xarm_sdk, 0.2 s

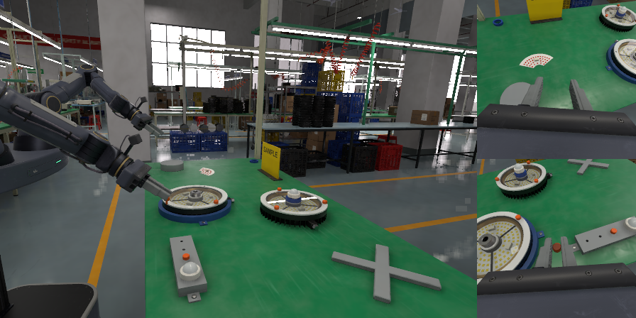R 647 -300 118, 83 -3 -56, -3 -100 0, 14. L 520 285 204, 80 -11 -59, -14 -99 -1, 45. Base. Camera 779 -1024 385, 9 97 -22, 100 -9 3
right.set_servo_cartesian([647.2, -300.3, 117.5, 179.8, -55.9, -1.8])
right.set_gripper_position(110)
left.set_servo_cartesian([519.6, 284.7, 204.1, -179.1, -54.1, -8.9])
left.set_gripper_position(348)
base.move(0.0, 0.0, 0.0)

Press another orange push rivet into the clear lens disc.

right.set_servo_cartesian([622.2, -246.0, 121.5, 179.7, -55.8, 4.3])
right.set_gripper_position(2)
left.set_servo_cartesian([519.5, 284.8, 204.2, -179.1, -54.1, -8.9])
base.move(-0.1, 0.1, 0.0)
